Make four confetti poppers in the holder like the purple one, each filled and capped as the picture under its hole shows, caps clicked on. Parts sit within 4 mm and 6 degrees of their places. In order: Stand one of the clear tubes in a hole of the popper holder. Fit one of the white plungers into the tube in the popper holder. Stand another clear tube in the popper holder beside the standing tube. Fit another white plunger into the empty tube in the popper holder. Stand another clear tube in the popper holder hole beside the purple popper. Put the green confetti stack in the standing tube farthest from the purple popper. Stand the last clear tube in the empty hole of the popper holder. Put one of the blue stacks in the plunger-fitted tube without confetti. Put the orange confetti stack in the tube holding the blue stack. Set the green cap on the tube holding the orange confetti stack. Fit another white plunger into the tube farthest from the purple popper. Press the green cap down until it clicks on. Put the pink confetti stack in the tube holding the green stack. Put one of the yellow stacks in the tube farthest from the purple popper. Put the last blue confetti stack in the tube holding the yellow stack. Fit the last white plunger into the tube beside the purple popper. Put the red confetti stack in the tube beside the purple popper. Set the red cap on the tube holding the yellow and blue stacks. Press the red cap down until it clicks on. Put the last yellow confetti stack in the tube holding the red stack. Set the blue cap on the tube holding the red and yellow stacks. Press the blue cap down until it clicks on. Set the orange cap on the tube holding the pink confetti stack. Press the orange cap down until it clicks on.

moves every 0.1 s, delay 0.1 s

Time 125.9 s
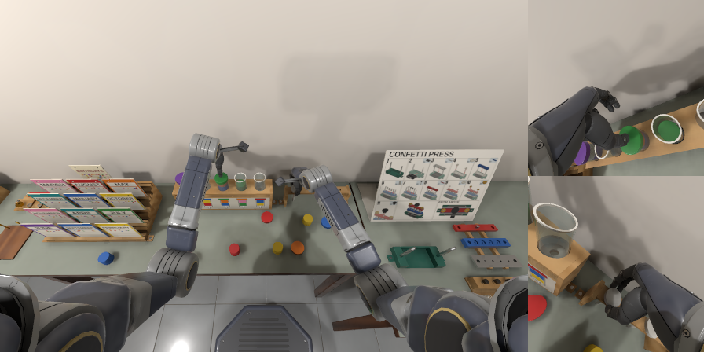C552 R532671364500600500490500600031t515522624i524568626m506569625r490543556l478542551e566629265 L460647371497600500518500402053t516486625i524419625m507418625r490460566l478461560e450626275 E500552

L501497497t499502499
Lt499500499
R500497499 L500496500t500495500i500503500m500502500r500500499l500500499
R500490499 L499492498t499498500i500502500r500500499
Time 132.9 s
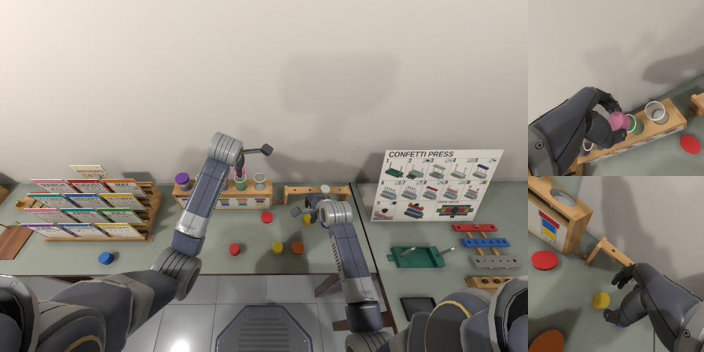C552 R545678340500600500499500600050t515514625i524579626m506580625r490540566l479539560e554635236 L480639363500600499509499400031t515477624i524432625m507431625r490458556l478458551e451626275 E500552

R500501499
L499500499
hold
hold
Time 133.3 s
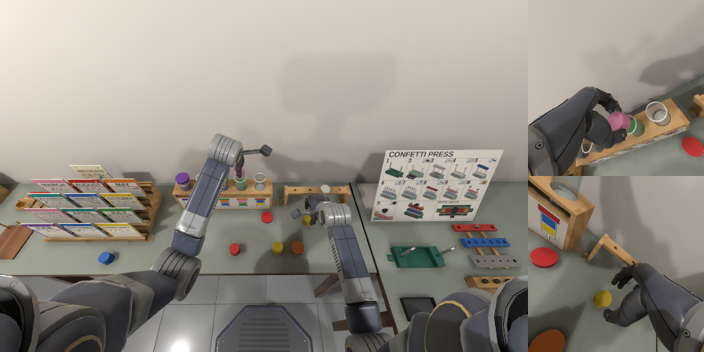C552 R546680340500600500499500600050t515514625i524579626m506580625r490540566l479539560e554635236 L479641364500600500509500400031t515477624i524432625m507431625r490458556l478458551e451626275 E500552

hold
R499501499 L500501499
R499505500 L500504499
R499512500 L500508499
R499523501 L500511500
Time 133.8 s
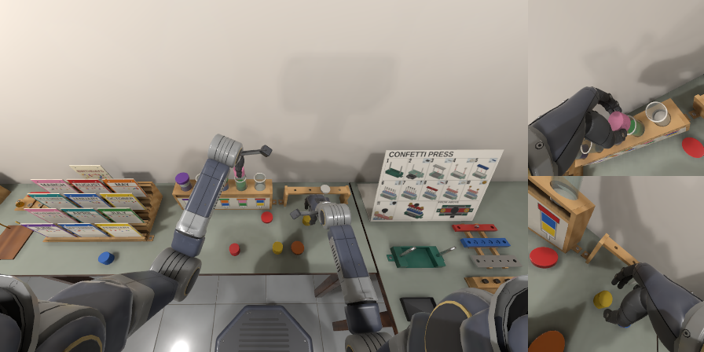C552 R545681340500600500499500600050t515514625i524579626m506580625r490540566l479539560e554635236 L479642364500600500509500400031t515477624i524432625m507431625r490458556l478458551e451626275 E500552

R499526501t500505500i500495500m500495500 L500512500
R500518500 L500513499
R500508499t500505500i500494500m500495500 L500512498
Rt500504500i500494500m500495500 L500507498
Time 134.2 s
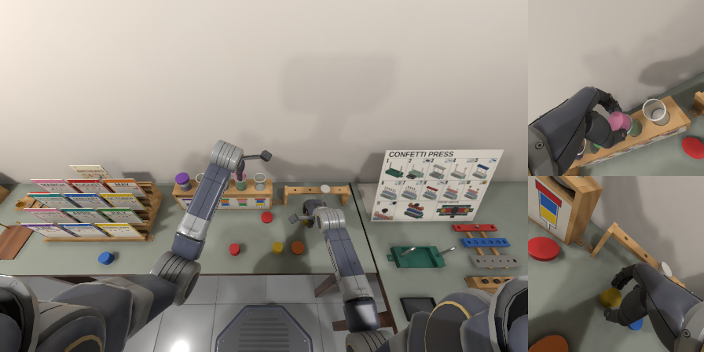C552 R545691341500600500499500600043t515518625i524576626m506576625r490540566l479539560e555635237 L479647364500600500509500400031t515477624i524432625m507431625r490458556l478458551e450627273 E500552

R499500498t500504500i500494500m500495500
Rt500504500i500494500m500495500
Rt500505500m500495500
Rt500502499m500499500
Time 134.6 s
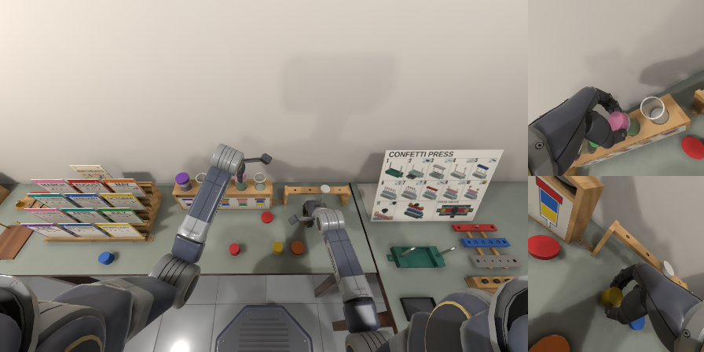C552 R545691341500600500499500600034t515521625i524570626m506570625r490540566l479539560e555635237 L479649364500600500509500400031t515477624i524432625m507431625r490458556l478458551e450628272 E500552

Rt501507498i499495498m500498499r500500499l500500499
Rt501512497i499493498m500496498r500500497l500500497 Lt500492498i500504499m500504499
Rt501516497i499492498m500494498l501500497 Lt500499500i500501500m500501500
R500498499r500500497 L500498499t500501500i500499500m500499500
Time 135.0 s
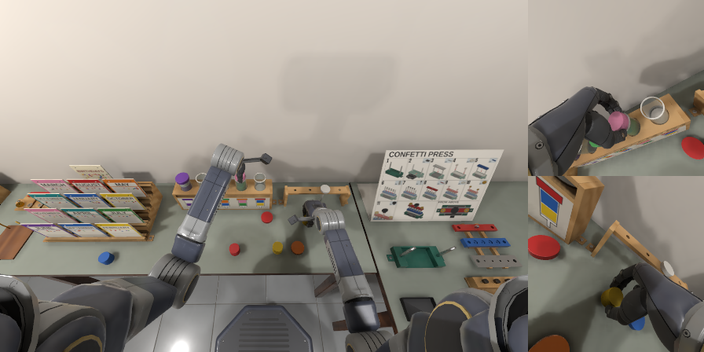C552 R545691341500600500499500600032t515522624i524568625m506569625r490540564l478539558e555635237 L479649364500600500509500400032t515478624i524432625m507431625r490458556l478458551e450628272 E500552

R500494499r500500497l501501498 Lt500502500i500497500m500497500
R499485500r500500497l501500498 L500496499t500503500i500496500m500496500
R498471501r500500497l500500498 L499493499t500507500i500492500m500493500r500501502l500501501
R493460502r500500497l500500498 L495487497500499500500t500506500i500492500m500493500r500502503l500500503
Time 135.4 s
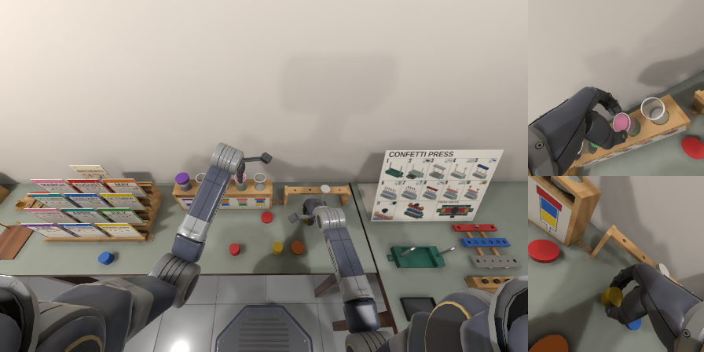C552 R545687341500600500499500600031t515523624i524568626m506569625r490540561l479540555e555635237 L479648364500600500509500400038t515481624i524428625m507427625r490458556l478458551e450627272 E500552

R486453504 L487479492500497500500r500501506l500501504
R478452508r500501498l500501498 L475478487500496500500t500501500l501503504
R470456511 L462486480500495500500r500500503l501502504
R465461513 L453496476500494500500r500500502l501501504
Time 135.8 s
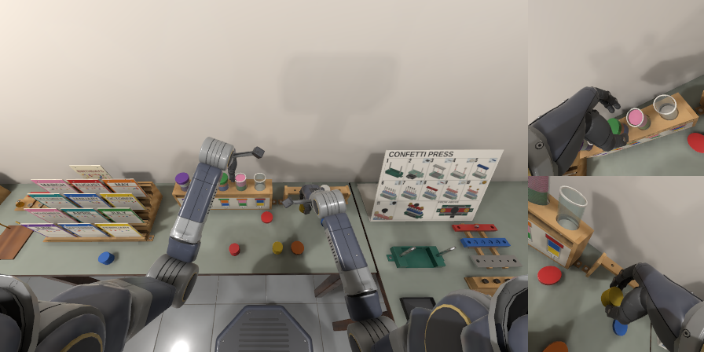C552 R537667344500600500500500600031t515523624i524568626m506569625r491540558l479540553e557634242 L471640360500600500514500401050t515486624i524421625m507421625r490459562l478461556e449628272 E500552

R461466515r499501499l500501499 L450503474500494500500r500500502
R458468516 L451506474499494500500r500500502
R457470516 L451506475499493501500r500500502l500500501
R458470517r500501499 L451507475500493501500r500500502
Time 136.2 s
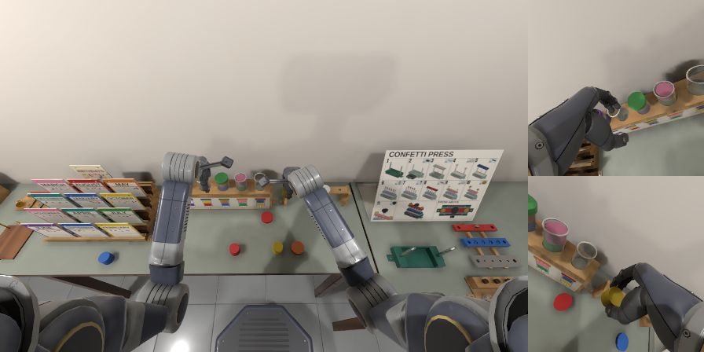C552 R520652351501600500500500600031t515523624i524568626m506569625r490541557l478541552e561631261 L450641349501600500523500403050t515486624i524421625m507421625r490460564l479461559e446632260 E500552

R458470517 L452507474500493500500
R460473516 L452507474500493500500
R464480517 L451507474500493501500
R473489516 L452507475500493500500
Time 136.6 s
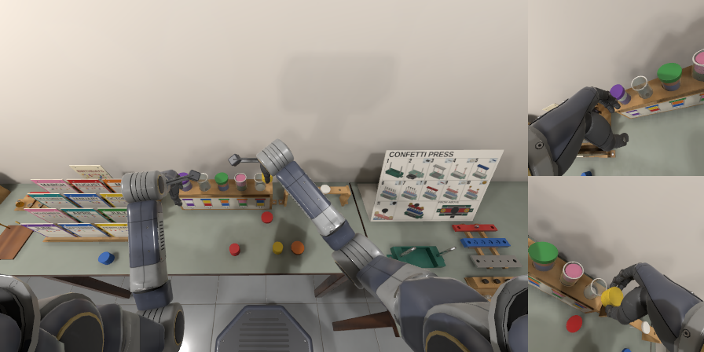C552 R502640359501600500500500600031t515523624i524568626m506569625r490542556l478541551e555622281 L428645338500600500534500406050t515486624i524421625m507421625r490460566l479461560e446634249 E500552

R488500511 L452506475500493500500
R499507506 L452506474500493501500
R503505502 L453506474500493501500
R503501500 L453507474500494500500
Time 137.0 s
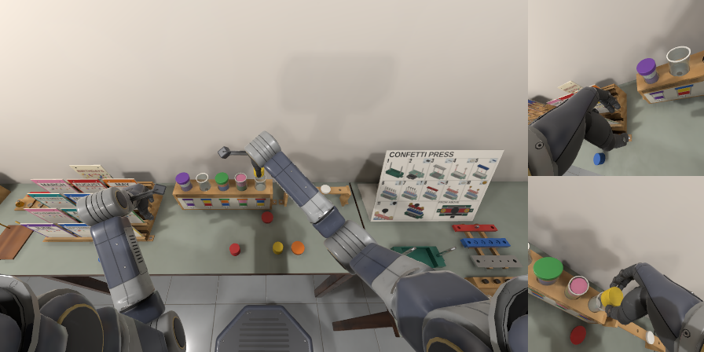C552 R497640363500600500499500600031t515523624i524568626m506569625r490542556l478541551e550618287 L406648327500600500543500410050t515486624i524421625m507421625r490460566l479461560e448635243 E500552

L452507475500495500500
L451507475500496501500
L451506475500497501500
L453509475
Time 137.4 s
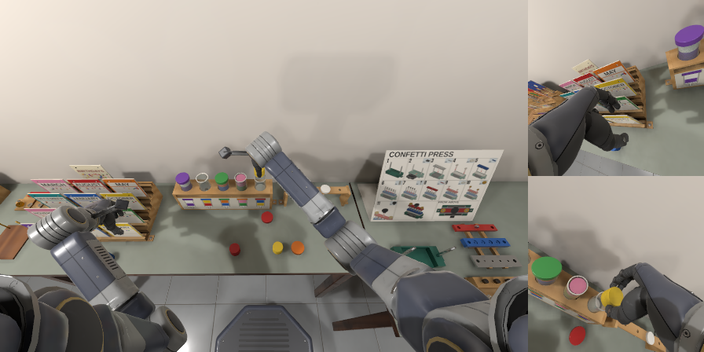C552 R497641364500600500499500600031t515523624i524568626m506569625r490542556l478541551e551618287 L384652316500600500550500413050t515486624i524421625m507421625r490460566l479461560e447634245 E500552

L455514475
L459523477
L466533481
L475541486
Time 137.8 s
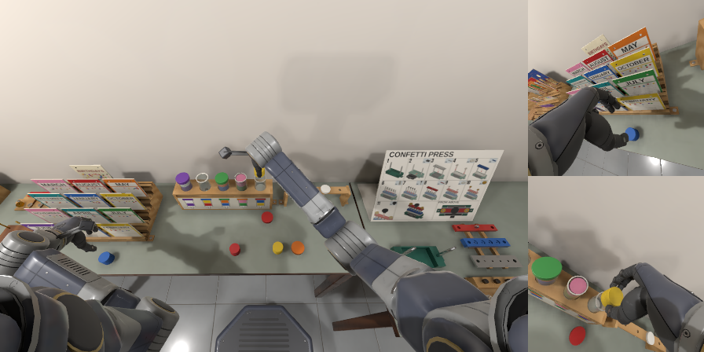C552 R497641364500600500499500600031t515523624i524568626m506569625r490542556l478541551e551618287 L365660307500600500550500414050t515486624i524421625m507421625r490460566l479461560e441634250 E500552

L486543492
L494537496
L499525497
L501513499
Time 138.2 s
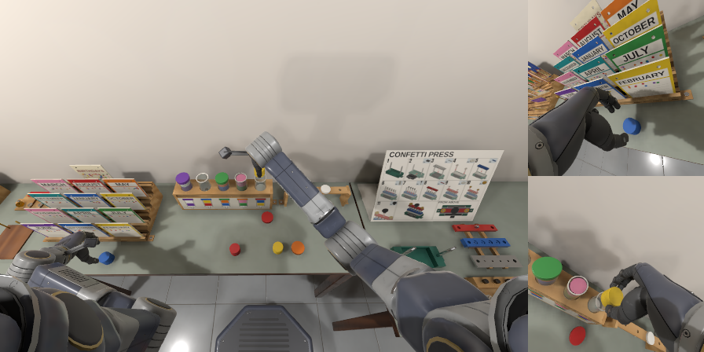C552 R497641364500600500499500600031t515523624i524568626m506569625r490542556l478541551e551618287 L359678304500600500550500414050t515486625i524421625m507421625r490460566l479461560e440633251 E500552

L502505499
L502501499
hold
hold
R501501499 L501501500
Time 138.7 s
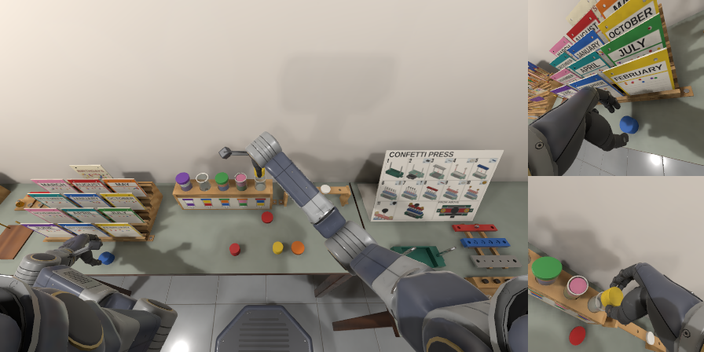C552 R497641364500600500499500600031t515523624i524568626m506569625r490542556l478541551e551618287 L359680303500600500550500414050t515486625i524421625m507421625r490460566l479461560e441634250 E500552

R502505499 L501504500
R502509499 L501511499
R502510499 L501522499
R502511499 L502525499t500495500i500505500m500505500
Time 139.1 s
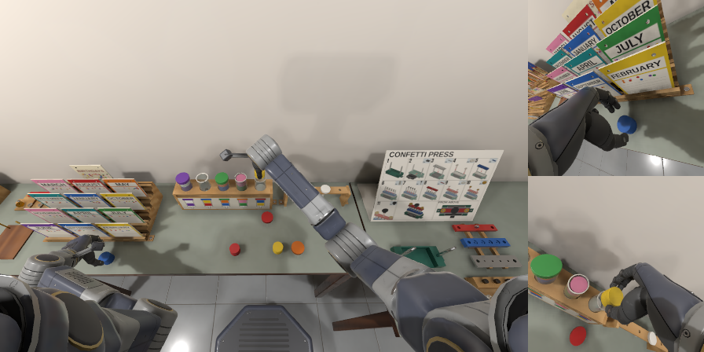C552 R497644364500600500499500600031t515523624i524568626m506569625r490542556l478541551e551619286 L359684304500600500550500414050t515486624i524421625m507421625r490460566l479461560e441634250 E500552

R502513499 L502518499
R501512499 L501509499t500495500i500505500m500505500
R501507498 Lt500496500i500505500m500505500
Lt500496500i500505500m500505500
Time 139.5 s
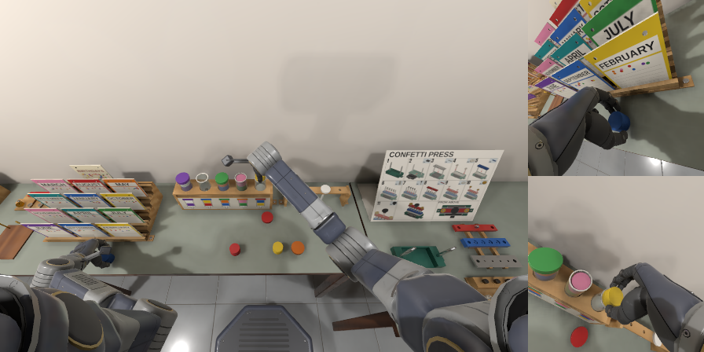C552 R498649364500600500499500600031t515523624i524568626m506569625r490542556l478541551e551620284 L359692304500600500550500414040t515481625i524427625m507426625r490460566l479461560e441634250 E500552

Lt500496500i500505500m500505500
L501499499t500495500i500505500m500505500
Lt500500499i500505500m499500500
Lt500497499i499501500m500502499
Rt501508499i499495499m500497499 L501498499t500490498i499502499m500504498r500500498l500500499
